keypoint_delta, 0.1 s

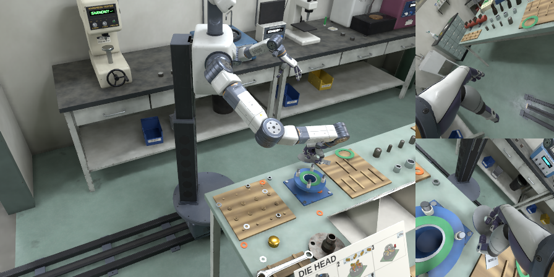R 491 1039 1156, 5 99 -14, -56 14 82, 17, tips 17 24 106, 18 68 108, 7 44 71, -10 41 63, -21 39 57. L 465 891 1730, 0 100 0, -96 0 29, 96, tips 15 12 123, 21 -106 124, 4 -106 125, -13 -107 122, -28 -104 102. Base. Camera 1906, 0 61 79, 100 1 0

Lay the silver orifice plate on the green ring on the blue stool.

R503492499483502510506498490t500502499i500496498m500500500r500500500l500500500 L500500500 B500500500
